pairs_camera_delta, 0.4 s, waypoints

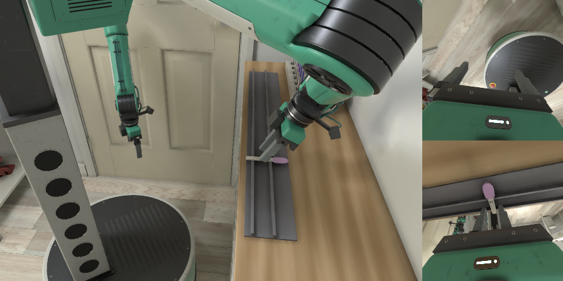R 133 28 827, -47 65 59, -10 63 -77, 27. L -317 26 1392, -1 78 62, 47 55 -69, 110. Camera 1412, 1 -78 -62

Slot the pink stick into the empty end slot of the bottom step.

R: position x=+0 y=+14 z=+12 | L: position x=+0 y=+0 z=+0
